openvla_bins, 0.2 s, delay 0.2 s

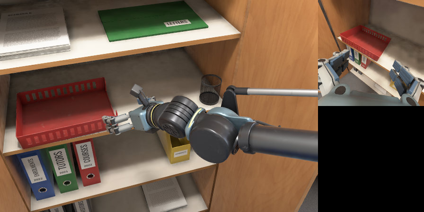R -106 25 932, -61 -1 79, 73 -41 56, 120. Camera 1638, 0 -77 -64

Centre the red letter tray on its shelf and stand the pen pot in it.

115 127 140 130 105 114 255
